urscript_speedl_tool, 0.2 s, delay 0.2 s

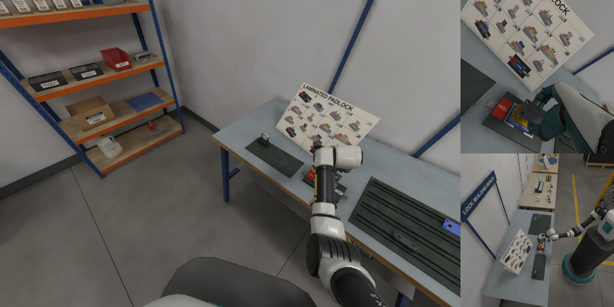R 438 600 451, 0 100 0, 71 0 70, 35, tips 15 22 124, 24 72 125, 6 72 125, -10 42 56, -22 42 51. Base. Camera 691, 0 73 69, 100 0 0

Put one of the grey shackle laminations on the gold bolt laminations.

speedl(in_tool([0.004, -0.005, 0.011, 0.00, 0.00, -0.02]), a=5)
rq_move(203)
set_thumb([0.000, 0.000, 0.000])
set_index([0.000, 0.000, 0.000])
set_middle([0.000, 0.000, 0.000])
set_ring([0.000, 0.000, 0.000])
set_little([0.000, 0.000, 0.000])
set_base([0.000, 0.000, 0.00])
